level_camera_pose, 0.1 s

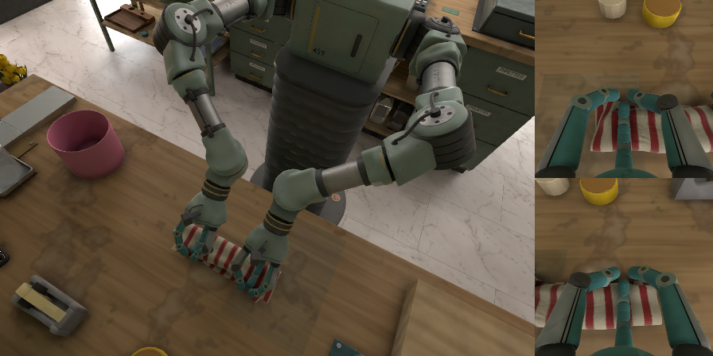R -125 672 233, -33 71 -62, -59 35 72, 13, tips 0 -15 146, 13 8 146, -12 6 147. L 9 672 158, -34 71 -61, -93 -36 10, 14, tips 0 15 146, 13 -8 146, -13 -7 147. Base. Camera 1619, 6 83 55, 100 -7 0
R469668308467571438441535572013t500500500i500500500m500500500 L502668290466571439407464510014t500500500i500500500m500500500 B500500500

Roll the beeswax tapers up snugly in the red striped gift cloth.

R467670306465567435440537571023m489508504 L501669287464567435408462511020t500500501i501499500m493496502
